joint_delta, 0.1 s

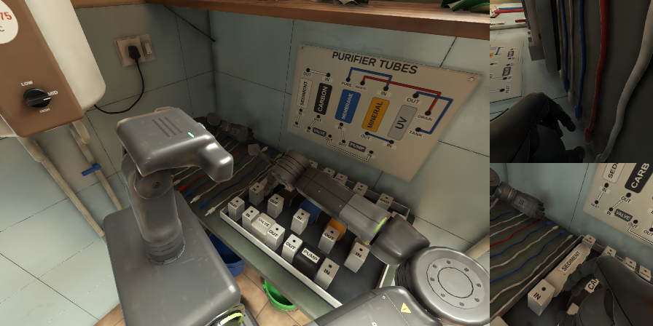R joints 115 19 -87 113 -99 61 -99, 378 118 1056, -17 31 -94, 88 48 0, 30, tips 15 25 124, 24 69 126, 6 69 125, -10 41 66, -21 39 60. L joints 77 80 -77 79 139 -36 -127, 581 511 934, 80 20 -57, -24 97 0, 13, tips 15 -27 124, 15 -66 125, 6 -44 75, -10 -40 66, -21 -39 59. Torso joints 237. Base. Camera 28 -249 1569, 43 63 -65, 82 -57 0

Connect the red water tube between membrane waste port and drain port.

R500500500500500500499499t500499500i500499500r500500500l501500500 L468500508499543523444499t500500500i500500501m500500500r500500500l500500500 B500500500
